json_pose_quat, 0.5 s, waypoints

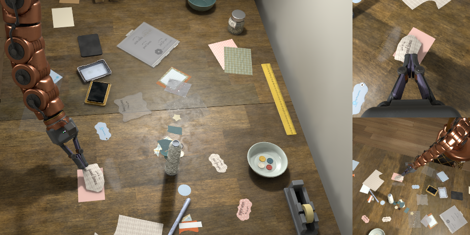R 499 -403 44, 42 -61 -67, -82 -57 0, 0. Camera 553 -1121 1234, 16 58 -80, 98 -15 9
{"arm": {"position": [0.499, -0.403, 0.044], "rotation": [0.186, 0.810, -0.426, 0.358], "gripper": 0.000}}

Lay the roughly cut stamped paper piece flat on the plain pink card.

{"arm": {"position": [0.500, -0.408, 0.028], "rotation": [0.231, 0.752, -0.519, 0.333]}}
